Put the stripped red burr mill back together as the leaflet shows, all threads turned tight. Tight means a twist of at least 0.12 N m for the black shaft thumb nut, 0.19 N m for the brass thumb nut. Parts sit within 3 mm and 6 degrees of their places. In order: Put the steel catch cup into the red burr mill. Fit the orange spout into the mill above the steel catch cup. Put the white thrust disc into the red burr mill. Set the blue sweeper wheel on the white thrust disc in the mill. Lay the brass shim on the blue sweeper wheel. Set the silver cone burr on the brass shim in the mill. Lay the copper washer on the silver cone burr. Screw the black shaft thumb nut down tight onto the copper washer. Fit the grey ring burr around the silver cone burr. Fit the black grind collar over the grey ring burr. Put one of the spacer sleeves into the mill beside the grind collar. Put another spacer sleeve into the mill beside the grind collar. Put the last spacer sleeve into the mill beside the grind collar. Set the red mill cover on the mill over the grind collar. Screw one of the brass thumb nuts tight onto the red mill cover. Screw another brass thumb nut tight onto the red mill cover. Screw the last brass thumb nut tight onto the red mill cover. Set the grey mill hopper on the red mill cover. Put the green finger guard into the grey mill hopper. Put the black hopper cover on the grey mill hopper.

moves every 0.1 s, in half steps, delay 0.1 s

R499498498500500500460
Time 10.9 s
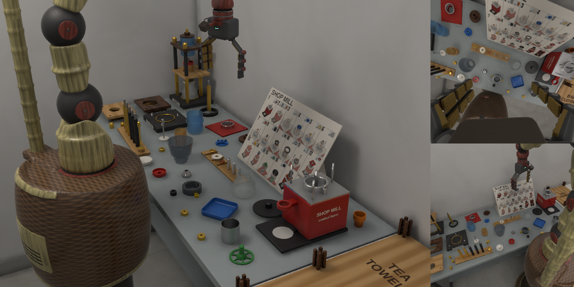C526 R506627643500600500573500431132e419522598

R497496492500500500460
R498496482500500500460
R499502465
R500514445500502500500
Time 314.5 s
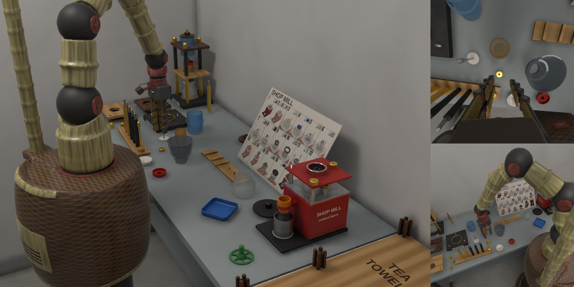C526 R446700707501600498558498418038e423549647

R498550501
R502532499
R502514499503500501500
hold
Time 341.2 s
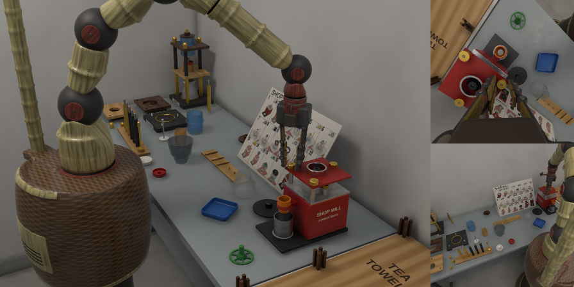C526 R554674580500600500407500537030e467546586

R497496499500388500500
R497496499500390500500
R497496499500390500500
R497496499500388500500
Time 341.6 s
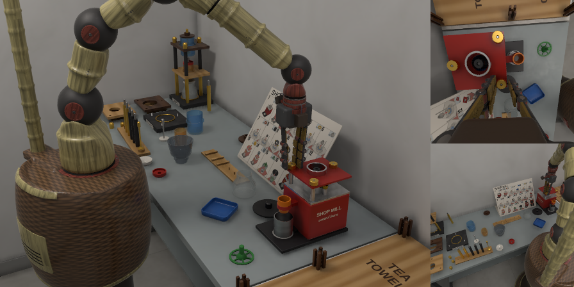C526 R554674579500600500409500457030e467546586

R497496499500388500500
R497496499500388500500
R497496499500388500500
R498496501500388500488
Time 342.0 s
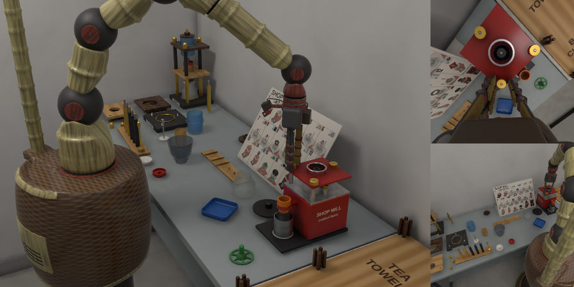C526 R554674579500600500469500405030e467546585

R498496501500390500500
R498498501500396500500
R497498499500434500500
R497496499500474500500
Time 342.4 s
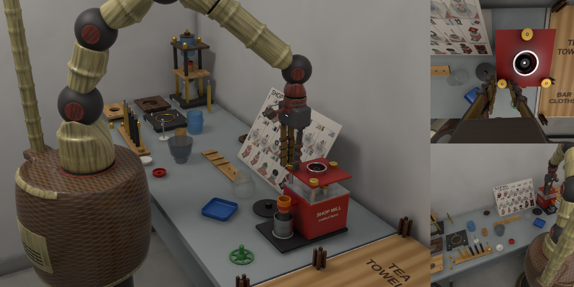C526 R555674579500600500547500412030e467547585

hold
hold
R496496501500502500492
hold
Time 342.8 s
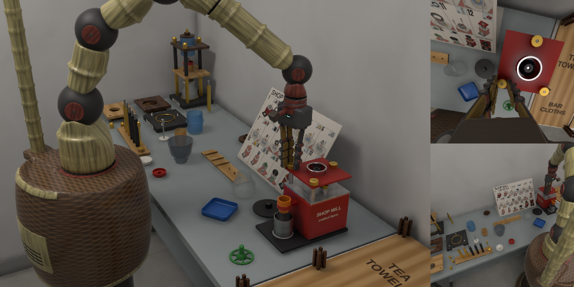C526 R555674579500600500564500424024e467547585

hold
R497496499500540500500
R497496499500578500500
R496496498500596500500
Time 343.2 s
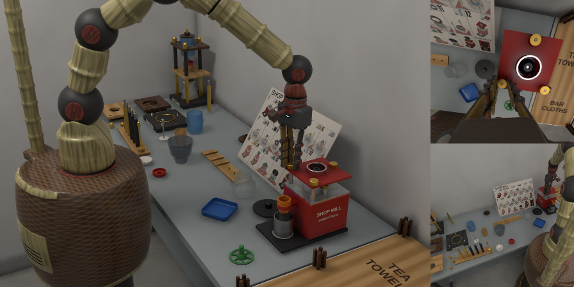C526 R555674579500600500556500417023e467547585

R496496498500596500500
R496496498500596500500
R496496498500598500500
R496496498500598500500
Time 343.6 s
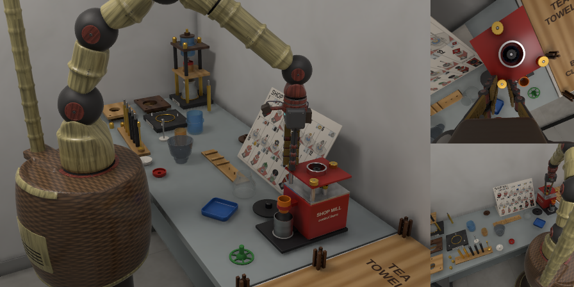C526 R554674580500600500489500401023e467547585

R496496498500596500490
R496496498498596501500
R496496498498596501500
R495496496497592499500
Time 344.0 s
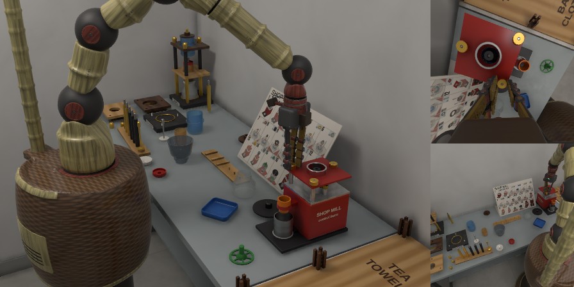C526 R555674580500600501427500432023e467547585

R495496496499584498500
R495496496500572500500
R495496496500558500500
R495496496498544501500
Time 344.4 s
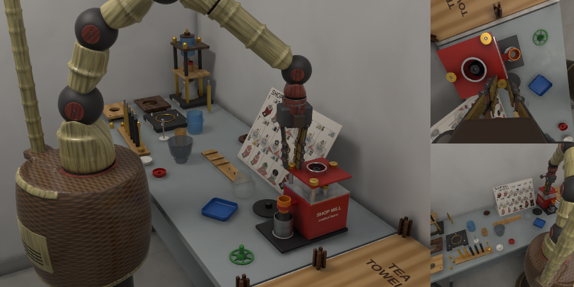C526 R555674580500600501401500487023e467547585

R495496496498532501500
R495496496498516501500
hold
hold
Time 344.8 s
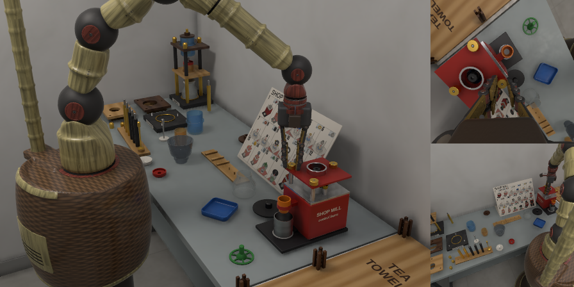C526 R555674580500600501401500511023e467547585

R495496496498520501500
R495496496498538501500
R493496497498540501500
R493496497498534501500
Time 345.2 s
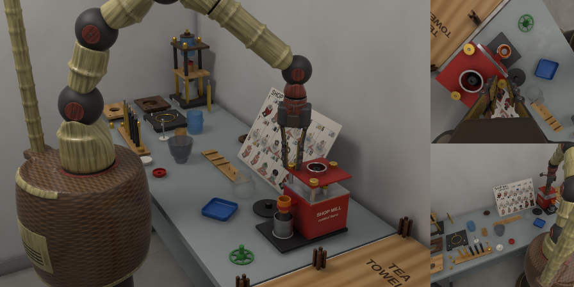C526 R555674580500600501402500521023e467547585

R493496497498520501500
hold
hold
R494496499500522500500
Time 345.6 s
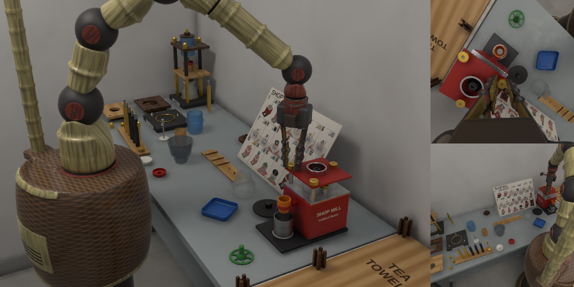C526 R555674580500600500409500540023e467546585

R494496499500544500500
R494496499498546501500
R494496499498538501500
R496496501500522500500
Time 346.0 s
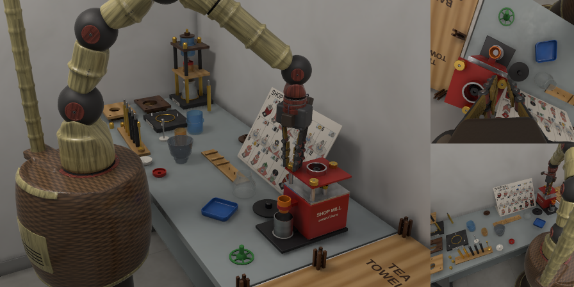C526 R555674580500600500420500560023e467546585

R494496499500508500500
hold
hold
R496496501500508500500
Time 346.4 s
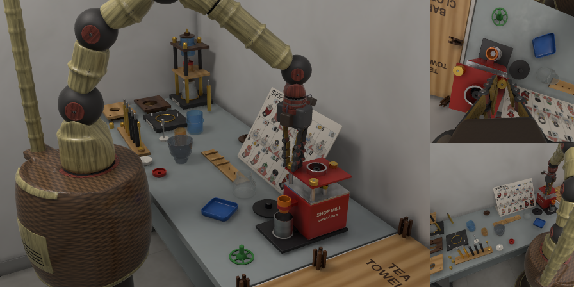C526 R555674580501600500427500568023e467546585

R496496501500514500500
R496496501500514500500
R496496501500512500500
hold
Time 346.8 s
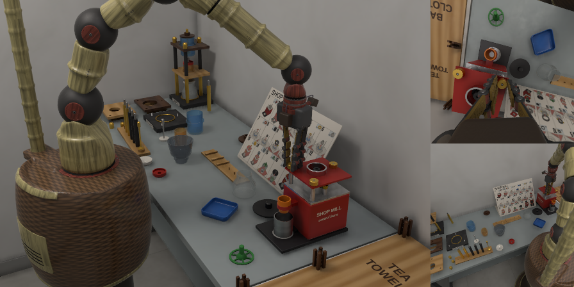C526 R555674580501600500432501574023e467546586

hold
R496496501501508502500
R497496499501514502500
R497496499500514500500
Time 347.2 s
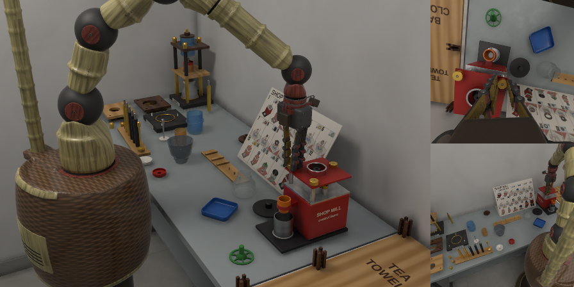C526 R555674580500600500436500577023e467547585

R497496499500512500500
hold
R497496499500504500500
hold
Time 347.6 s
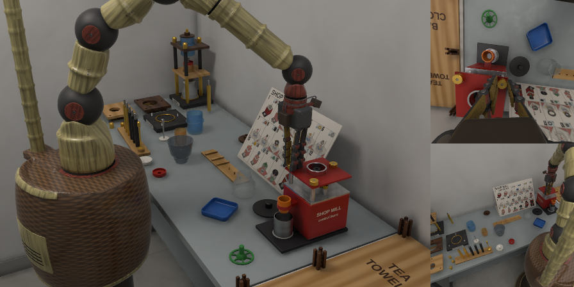C526 R555674580500600500441500581023e468547585

hold
R497496499500502500510
R497496499500502500507
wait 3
R496496501
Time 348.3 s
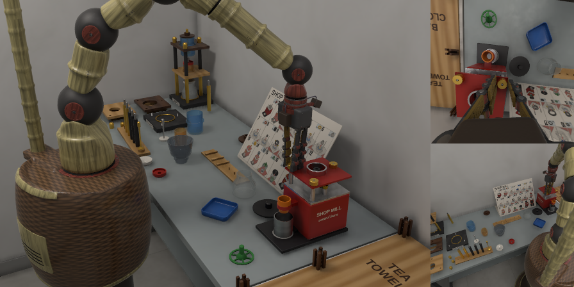C526 R555674580500600500442500582030e468547585

hold
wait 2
R498482501500496500500
R500466500500494500504
R507448500499488498500
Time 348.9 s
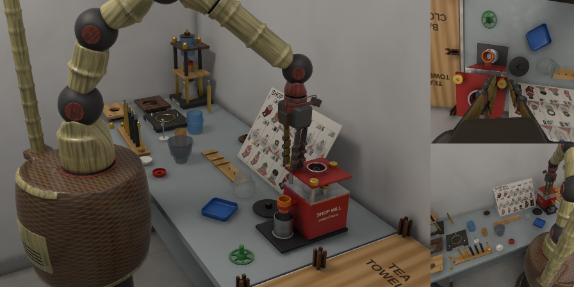C526 R555673580500600500441500581030e467546585

R512442500500480500500
R524446501500472500500
R535458499500468500500
R548474500500466500500
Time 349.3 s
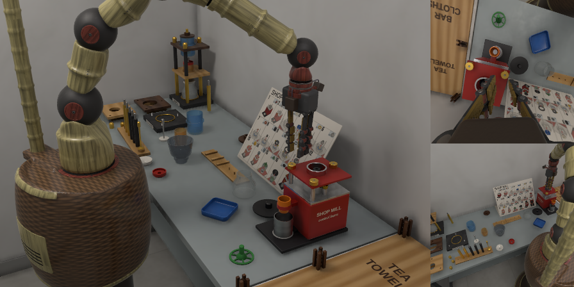C526 R558663580500600500431500572032e466544586

R553486501500466500500
R556498502500466500500
R555504500500466500500
R552514499500466500500
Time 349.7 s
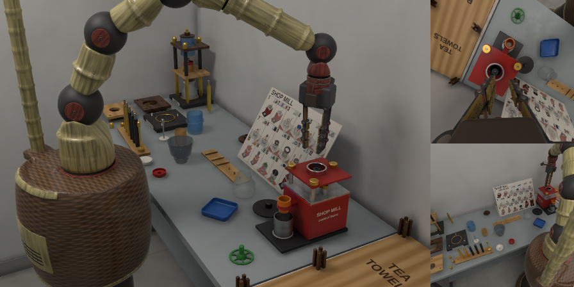C526 R571660580499600500413499550034e473549586

R550520500501468497500
R543524500501472497500
R536524500501478497500
R524520501499486498500
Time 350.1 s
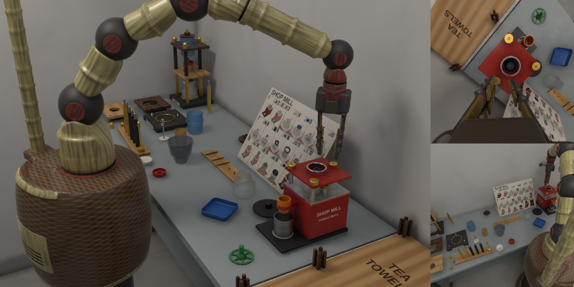C526 R582665580499600500404499530034e483558585

R514514500499494498500
R504506499
hold
hold
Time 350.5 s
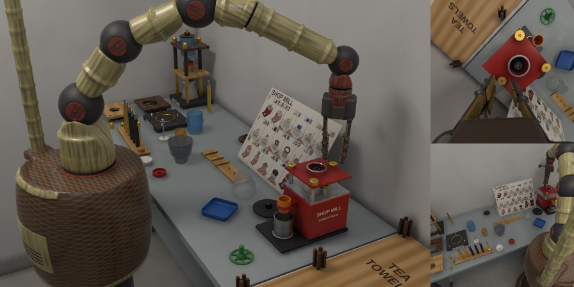C526 R585669580500600500403500525034e487562586

hold
hold
R498496501502498499500
hold
R496496501500500500500
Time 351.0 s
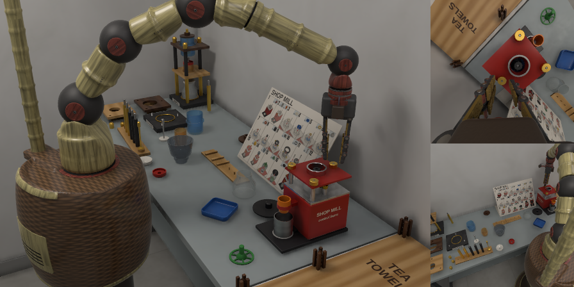C526 R585669580500600500403500525034e487562585

hold
hold
R496508498
R495518496
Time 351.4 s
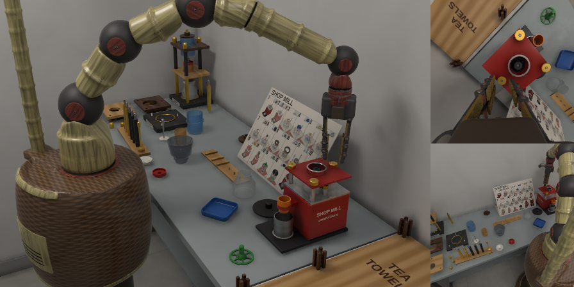C526 R585669580500600500403500525034e487562585

R495522496
R497516499500500500480
R496510501
hold
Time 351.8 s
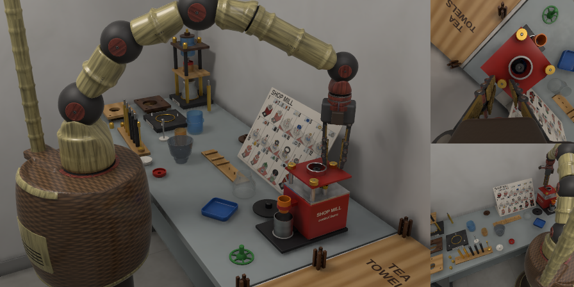C526 R585673579500600500403500525034e488564585

hold
hold
hold
hold
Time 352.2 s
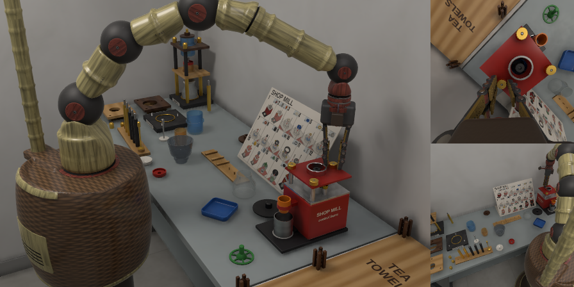C526 R585674580500600500403500525024e488564585

hold
hold
R496498501500516500500
R496498501500532500500
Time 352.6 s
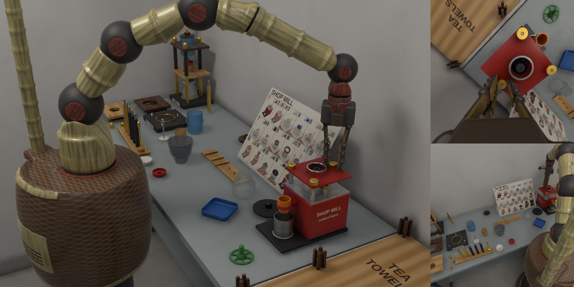C526 R585674580500600500403500525023e488564585

R494498499500534500500
R494498499500528500500
R494498499500516500500
hold
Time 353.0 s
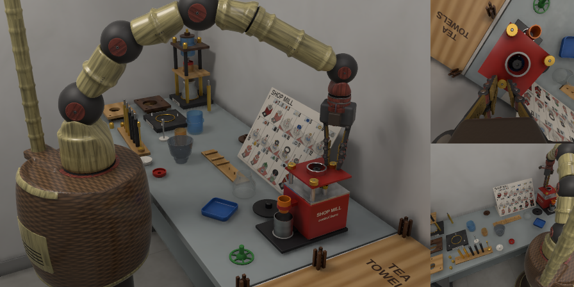C526 R585674580500600500410500544023e488564585

R494498499500502500500
hold
R494496499500502500500
R494496499500512500500
R496496498500522500500
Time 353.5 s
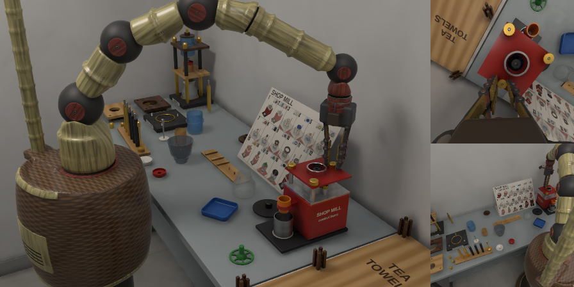C526 R585674580501600500412501547023e488563585

R496496498498524501500
R496496498498520501500
R496498498500514500500
hold
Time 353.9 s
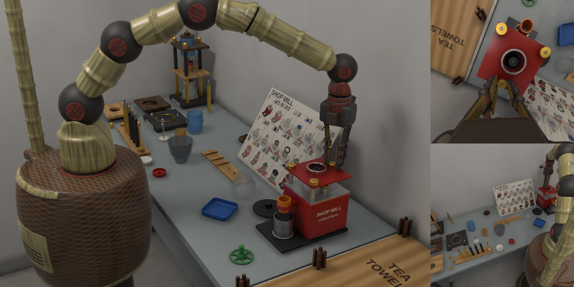C526 R585674580500600500419500559023e488564585

hold
R497496499500500500500
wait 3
R497496499500500500510
R497496499500500500507
hold
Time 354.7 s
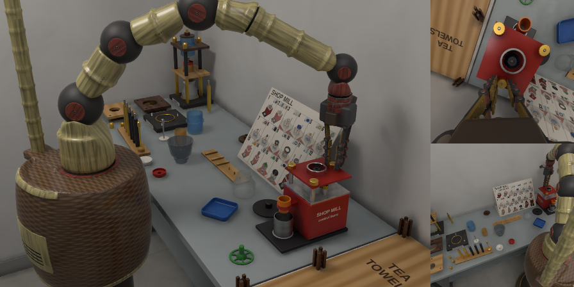C526 R586674580501600500421500561023e488564585

hold
hold
hold
hold
